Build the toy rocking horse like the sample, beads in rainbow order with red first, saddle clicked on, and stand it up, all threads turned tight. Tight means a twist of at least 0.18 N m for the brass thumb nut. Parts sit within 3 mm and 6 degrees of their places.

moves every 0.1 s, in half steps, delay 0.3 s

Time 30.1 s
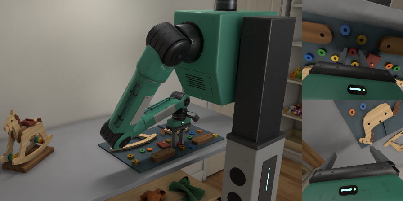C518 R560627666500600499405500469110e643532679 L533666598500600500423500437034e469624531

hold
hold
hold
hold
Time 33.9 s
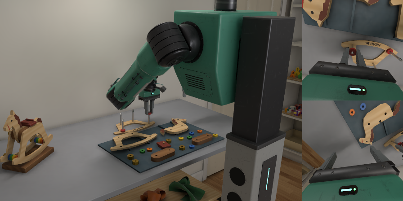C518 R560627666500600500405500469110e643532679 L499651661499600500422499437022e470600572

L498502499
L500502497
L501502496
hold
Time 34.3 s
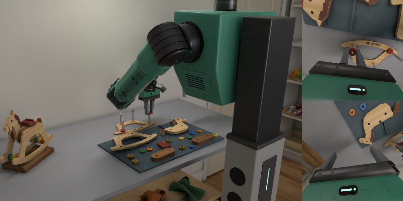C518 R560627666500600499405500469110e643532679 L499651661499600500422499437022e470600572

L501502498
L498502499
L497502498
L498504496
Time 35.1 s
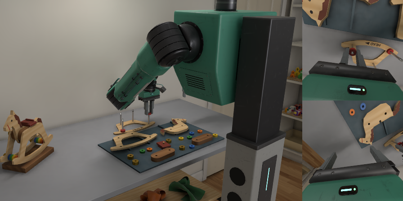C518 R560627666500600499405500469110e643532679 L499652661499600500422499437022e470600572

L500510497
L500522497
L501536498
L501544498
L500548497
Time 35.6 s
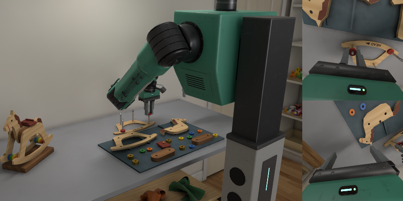C518 R560627666500600499405500469110e643532679 L499653661499600500422499437022e471600572

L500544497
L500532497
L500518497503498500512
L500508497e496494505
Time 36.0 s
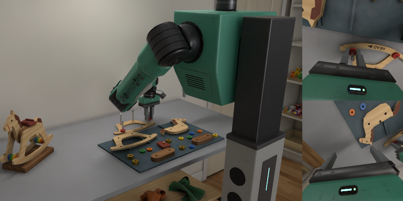C518 R560627666500600499405500469110e643532679 L499662661499600500422499437022e474603571

L500502497500500500500e495492506
L498500499
hold
hold
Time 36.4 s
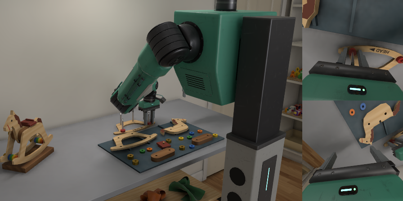C518 R560627666500600499405500469110e643532679 L499666661499600501423500436034e474603571

hold
L504490491
L511476483
L524462463500498500500
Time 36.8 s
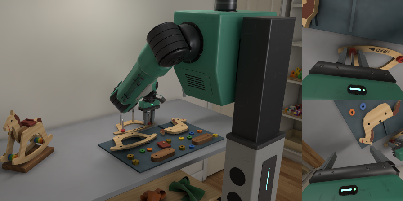C518 R560627666500600499405500469110e643532679 L499666661499600500423499437034e474603571

L531454440500492500500
L525464411500478500500
L514478390500464500500
L500494372498450499500
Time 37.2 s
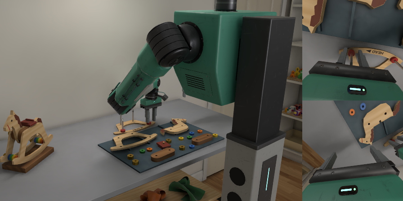C518 R560627666500600499405500469110e643532679 L503658655499600501424500435034e470605567

L491502364498442499500e474548389
L487506362498438499500
L487506359500438500500
L487508359498438499500
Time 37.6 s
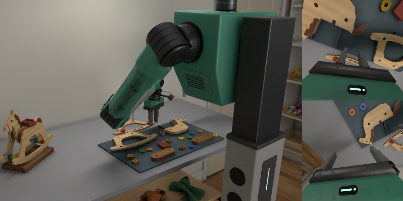C518 R560627666500600499405500469110e643532679 L504655630499600501449500414034e464616546

L487508362498438499500
L487506366498440499500
L488506375499444502500e506512381
L490506404499458502500
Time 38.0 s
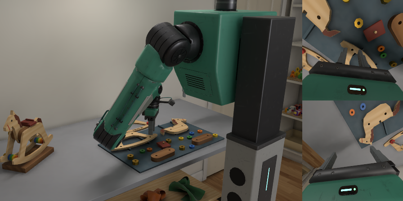C518 R560627666500600499405500469110e643532679 L501656602500600501491501400034e464624519

L495504438498472499500
L498504470498486499500
hold
L500502497
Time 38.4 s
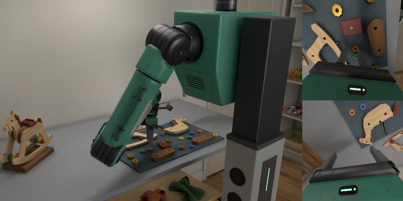C518 R560627665500600500405500469110e643532679 L499657582500600501522501402034e465625498

hold
hold
hold
L501502498
hold
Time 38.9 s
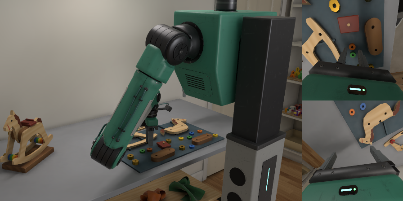C518 R560627666500600500405500469110e643532679 L499657581500600500524500403034e465625497

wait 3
L501508498500496500500
L500518500500492500500
L500528500500488500500
L502532501502488501500
L502532501502492501500
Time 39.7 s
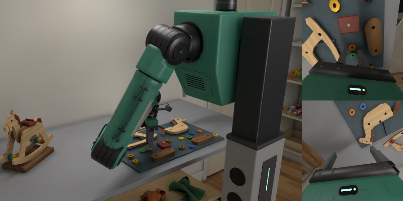C518 R560627666500600499405500469110e643532679 L499658581499600500527500404034e466626497

L501528498
L498520499
L498512499
L500506497
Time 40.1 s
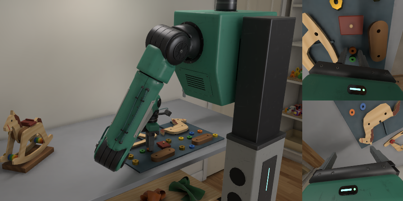C518 R560627666500600500405500469110e643532679 L500664582499600500532500405034e468627495

L500504497
hold
L500502497500498500480
hold
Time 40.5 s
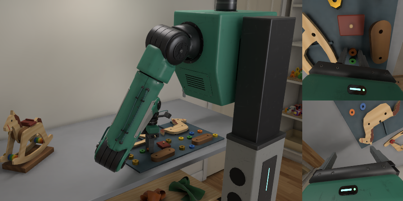C518 R560627666500600499405500469110e643532679 L499666581499600500532501405034e469627495

hold
hold
hold
hold
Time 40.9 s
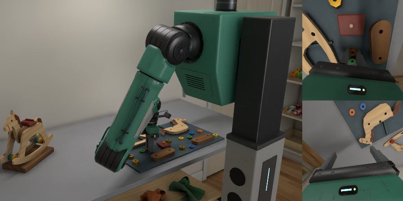C518 R560627666500600499405500469110e643532679 L499666581499600500533500406022e469627494

L500488500500502500490
L499474502
L489458514500506500500e481492531
L477448533500514500500e470488552
L459448564500526500500e460482578
L445456589500534500500e439464599
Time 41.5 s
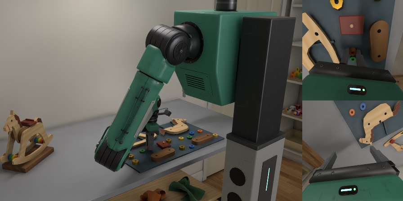C518 R560627666500600500405500469110e643532679 L499661583499600500531501405022e467627497

L434460603500540500500e423444607
L431462606500542500500e414424608
L431466606500542500500e431424600
L430470608503542500500
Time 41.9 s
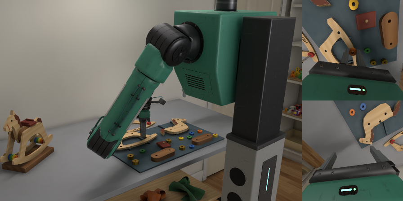C518 R560627666500600500405500469110e643532679 L490652597499600500513500401022e460623510

L431484606503542500500
L436494600502540501500
L452502576502530501500
L468504548502520501500
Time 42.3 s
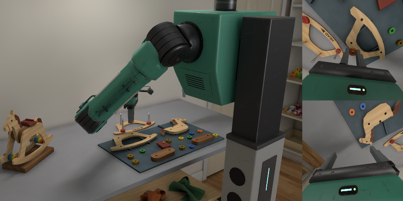C518 R560627666500600500405500469110e643532679 L474645623499600500478500403022e446606535

L484504521
hold
L501502496501500498500
hold
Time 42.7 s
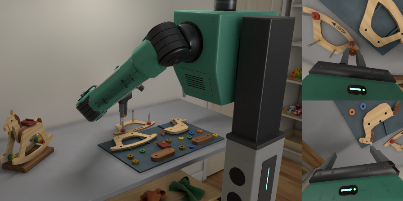C518 R560627666500600499405500469110e643532679 L466645635498600500462499407022e445601544

hold
hold
hold
hold
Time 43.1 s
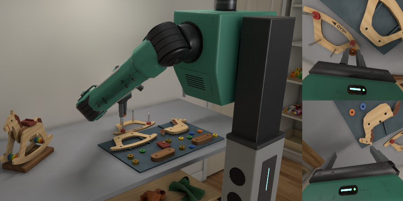C518 R560627666500600499405500469110e643532679 L466645634499600500462500407022e445601544

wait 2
L498504499
L498508499
L498512499
L498516499
L498520499
L498522499
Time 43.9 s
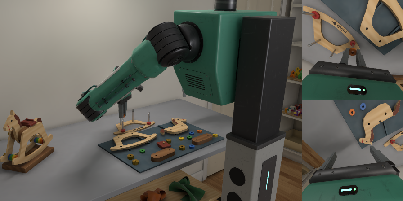C518 R560627666500600499405500469110e643532679 L466646635499600500462500407022e446602544

L498520499e498496503
L500518497
L500514497
L500510497
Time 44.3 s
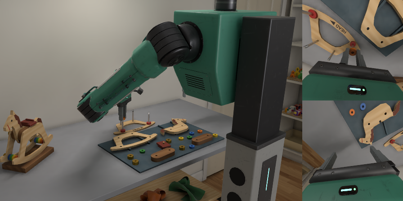C518 R560627666500600499405500469110e643532679 L466650635499600500462500407022e446602543

L500506497
hold
hold
hold
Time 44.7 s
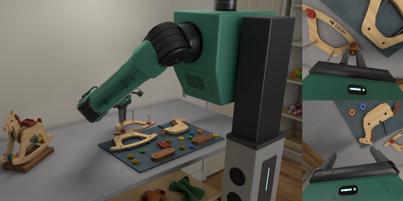C518 R560627666500600499405500469110e643532679 L466652635499600500462500407022e446603543

L500512497
L500526497
L501544498
L500552500
L500544497
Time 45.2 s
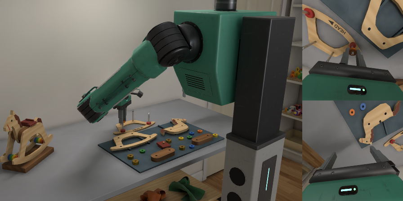C518 R560627666500600499405500469110e643532679 L466655635499600500462500407022e447603543

L500526497502500501512
hold
L500504497
hold
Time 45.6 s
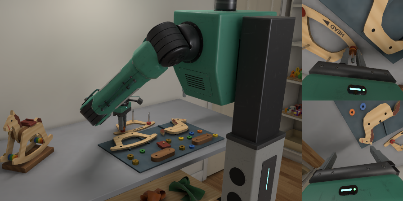C518 R560627666500600499405500469110e643532679 L466663635499600500462500407032e449606542

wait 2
R501504486500496500460 L501486498
R502510471502492501460 L500466497
R504526452502486501460e492524504 L498436496500502500500e492490504
R505542441501480498460e485538506 L494418491e474470505
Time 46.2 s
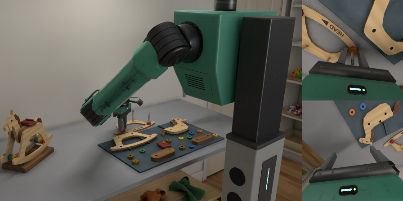C518 R560627666500600500405500469110e643532679 L466663635499600500462500407034e449606542

R507560435501478498464e473540509 L478416476500508500500
R504570435500478500500 L454426455500514500500
R504574432500478500500 L431446429498520499500
R505572434500480500500e468560503 L414458414498524499500
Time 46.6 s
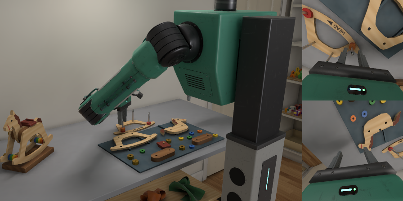C518 R561632657500600500408500460070e641537680 L465652634499600501462500408034e446603542

R506572436500480500500e474564501 L406468405498528499500
R505566444500482500500 L406468405500528500500
R503552457502486501500 L406468405500528500500
R502534471500490500500 L406470405498528499500
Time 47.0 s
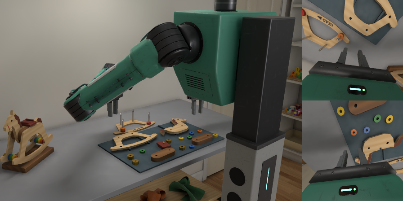C518 R562648643500600500417500445034e632551682 L450638619499600500448500415034e432594525

R502516484 L408470409498528499500
R502506494 L416470416500526500500
L437478437500518500500e481456440
L459486458500512500500
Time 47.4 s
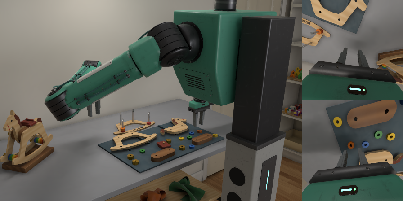C518 R563658635501600500422501437034e627557682 L430631600500600500431500428034e424585504

L482494481
hold
hold
L501500498
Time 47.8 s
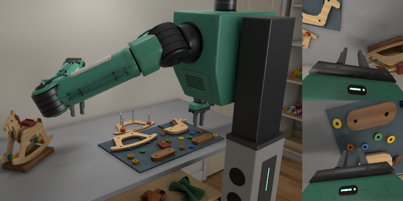C518 R563658635501600500422500437034e627557682 L418627588500600501423500437034e422579494

hold
hold
R503502500 L503502500
hold
R503502500
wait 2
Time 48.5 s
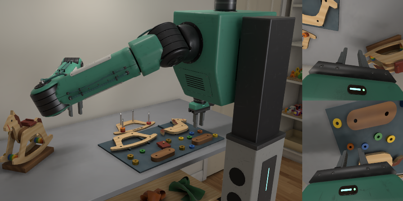C518 R563658635501600500422500437034e628557681 L418627588500600500423500437034e422579494

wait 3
R506508499
R510514497
R512522497
R511526496
R508528496
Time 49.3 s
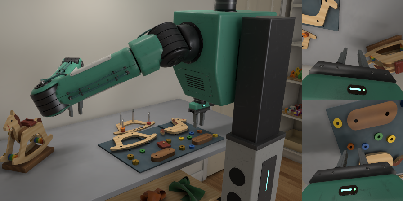C518 R563658635501600500422500437034e628557681 L418627588500600500423500437034e422579494

R504524498
R501518498
R501514498
hold
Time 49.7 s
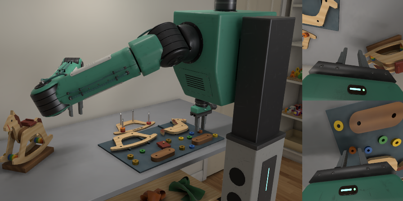C518 R565664634501600500422500437034e628561681 L418627588500600500423500437034e422579494

hold
R501500498500500503481
hold
hold
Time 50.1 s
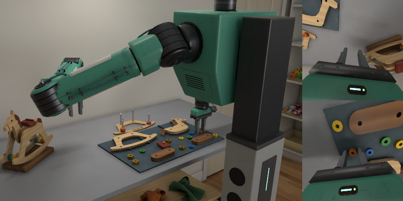C518 R565666634501600500422500437034e628562680 L418627588500600500423500437034e422579494

hold
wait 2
R501490498500500500490
R500476500
R485460506
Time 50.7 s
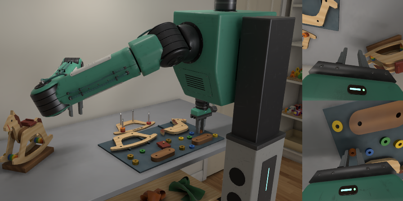C518 R565666634499600500422500437022e628562680 L418627588500600500423500437034e422579494

R467452513e479462511
R436452524
R410462535
R393468541
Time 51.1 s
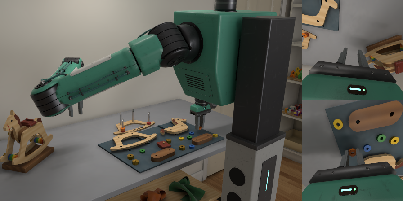C518 R562658636499600500422499437022e628557682 L418627588500600500423500437034e422579494

R388470545
R386470546
R386470546
R386474546
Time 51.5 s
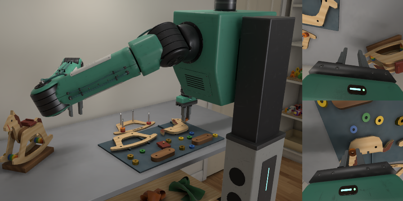C518 R541651644500600500422500437022e613552684 L418627588500600500423500437034e422579494

R386480546e410486492
R389490546
R398498541
R423502532
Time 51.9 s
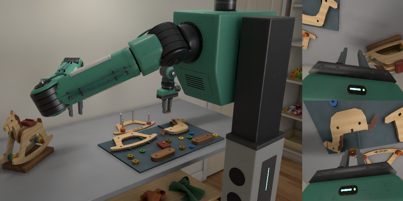C518 R520646653500600500422500437022e600550684 L418627588500600500423500437034e422579494

R451504521
R478504509
hold
hold
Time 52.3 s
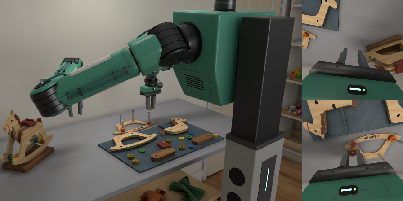C518 R500645661500600500422500437022e582551680 L417627588500600500423500437034e422579494

L503500500
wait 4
R504504501
R506506499
R507512498
